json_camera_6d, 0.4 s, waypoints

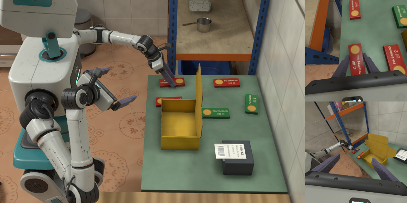R -117 -59 1401, 44 -20 88, 69 70 -19, 128. L 97 -104 1982, 51 63 59, 6 65 -75, 55. Base. Camera 2083, -1 -76 -66
{"right": {"position": [-0.117, -0.059, 1.401], "rotation": [0.575, -0.690, -0.439, 0.692, 0.697, -0.188], "gripper": 0.128}, "left": {"position": [0.097, -0.104, 1.982], "rotation": [0.857, -0.423, -0.295, 0.064, 0.654, -0.754], "gripper": 0.055}, "base": [0.000, 0.000, 0.000]}

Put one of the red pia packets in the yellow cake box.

{"right": {"position": [-0.117, -0.059, 1.401], "rotation": [0.575, -0.690, -0.439, 0.692, 0.697, -0.188], "gripper": 0.128}, "left": {"position": [0.096, -0.120, 1.940], "rotation": [0.856, -0.424, -0.295, 0.064, 0.654, -0.754], "gripper": 0.053}, "base": [0.000, 0.000, 0.000]}
